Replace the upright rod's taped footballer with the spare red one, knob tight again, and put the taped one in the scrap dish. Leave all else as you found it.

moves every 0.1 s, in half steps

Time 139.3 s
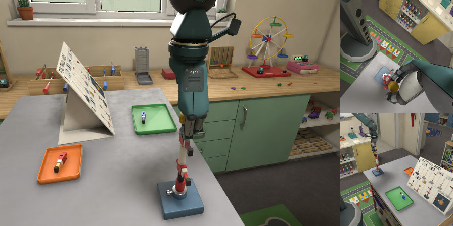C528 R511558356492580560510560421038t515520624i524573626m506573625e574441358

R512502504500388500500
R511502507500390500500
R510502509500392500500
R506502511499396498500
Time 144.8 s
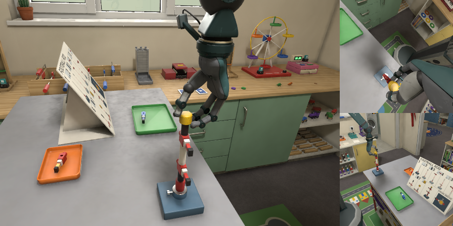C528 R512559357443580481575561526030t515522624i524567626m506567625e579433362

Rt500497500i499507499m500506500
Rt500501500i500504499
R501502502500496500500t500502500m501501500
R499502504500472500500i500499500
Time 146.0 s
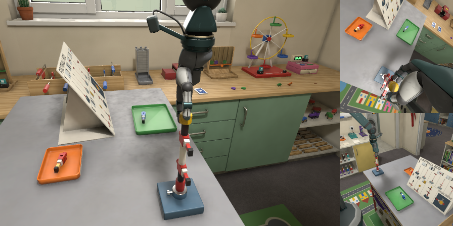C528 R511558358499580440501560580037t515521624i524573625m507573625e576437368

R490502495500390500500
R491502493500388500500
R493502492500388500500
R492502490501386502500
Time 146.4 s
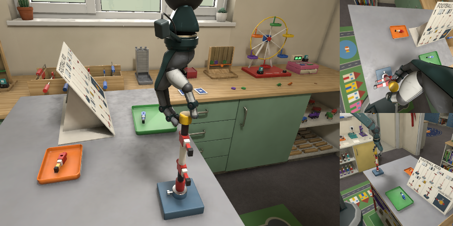C528 R510559357548580463438561549037t515521624i524573625m507573625e573442367

R496502489501384502500
R498502488500384500500
R502502487500382500500
R504502486500382500500
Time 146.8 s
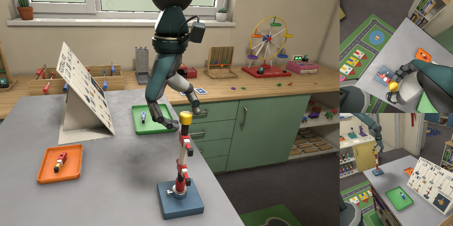C528 R510559356559580511422560485037t515521624i524573625m507573625e571446364

R507502489500382500500
R509500490500382500500
R510500492500382500500
R513502493500384500500
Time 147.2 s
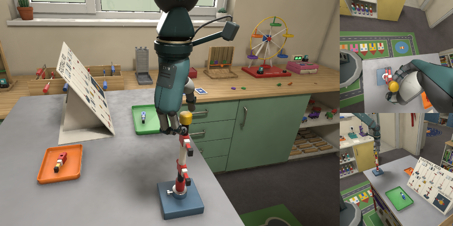C528 R511558356529580552461560430037t515521624i524573625m507573625e572445359

R514502497500384500500
R513502502500386500500
R511502502500386500500
R510502505500388500500
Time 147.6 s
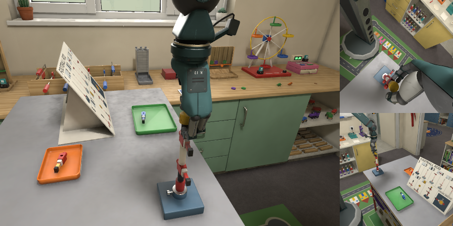C528 R511559356486580559517560422037t515521624i524573625m507573625e575440357

R511502507499390498500
R510500509501392497500
R508500510500394500500
R505502509500406500500
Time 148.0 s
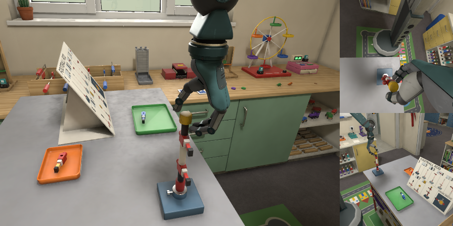C528 R512558356446580526572560466037t515521624i524573625m507573625e578435359

R503502508500424500500t500505500i500496500m500495500
R501502504500456500500
R501502502i500496500m500495500
Rt500499500i500496500m500495500
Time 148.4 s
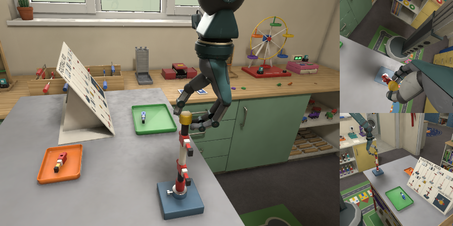C528 R512558356440580505579560493030t515524624i524570625m507569625e579434360

Ri500496500m500495500
Ri500496500m500495500
Ri500495500m499500500
Ri500495500m500501499
Rt500504500i500499500m500497499
Rt500509499i499498499m500494499
Rt501513497i499495498m500492498
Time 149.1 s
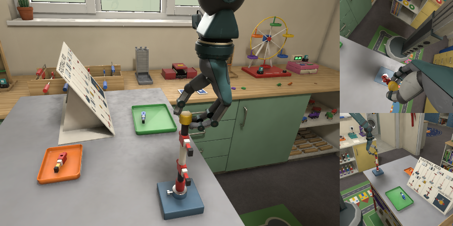C528 R512558356440580505579560493025t515525625i524565626m507565626e579434360

Rt501509498i499496498m500494498
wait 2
Rt500508498
Ri500495499
Rt500509498m499494497
R500502500500504500500t501511497i499494499m499492497
R499502496500530500500t501518495i499492498m499490496
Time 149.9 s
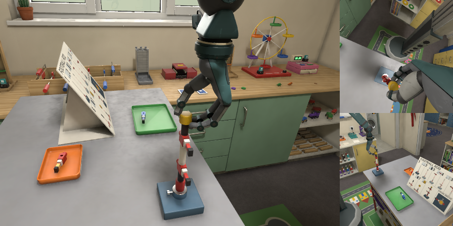C528 R512559356440580506579560492024t515525624i524564625m506565625e579434360

R497502492500560500500t502519495i499491498m499489496
R497502491500584500500t502520494i499490497m499488495
R494502489500598500500
R490502491500606500500t502521494m500488495
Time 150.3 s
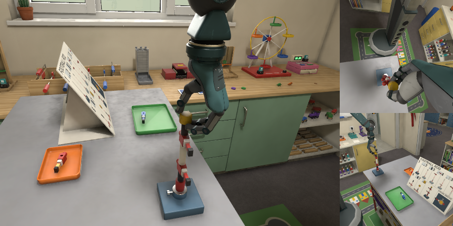C528 R512559356457580541558560445023t515526624i524563625m506564625e577437358

R489502493500610500500i498490497
R490502495501612502500t502523493m500487495
R489502498501612502500
R487502500500614500500
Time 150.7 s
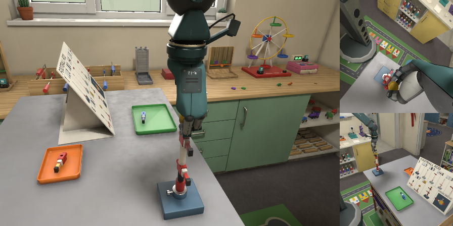C528 R511559356501580560500560420023t515526624i524563625m506564625e574442357

R488502502500616500500
R489502506501616502500
R490502508501616502500
R493502511501618502500
